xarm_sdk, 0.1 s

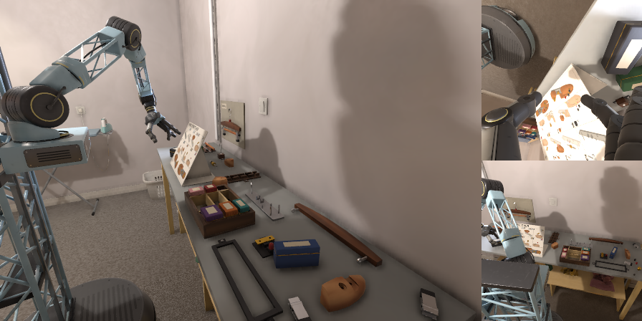R 537 476 171, 14 -42 -90, 92 39 -3, 73, tips 0 -49 176, 30 124 158, 0 47 178, -30 122 160. Camera 251 -1014 463, 48 83 -30, 86 -51 -2
arm.set_servo_cartesian([536.8, 475.9, 171.0, -177.8, 26.3, 113.7])
arm.set_gripper_position(405)
arm.move_thumb(0.0, -49.2, 175.8)
arm.move_index(30.3, 124.1, 157.6)
arm.move_middle(0.0, 46.7, 177.9)
arm.move_ring(-30.3, 121.8, 159.6)

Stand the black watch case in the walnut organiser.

arm.set_servo_cartesian([581.8, 519.0, 148.0, -180.2, 29.9, 115.0])
arm.set_gripper_position(406)
arm.move_thumb(0.0, -49.5, 175.8)
arm.move_index(30.3, 124.4, 157.4)
arm.move_middle(0.0, 47.0, 177.9)
arm.move_ring(-30.3, 125.5, 156.0)
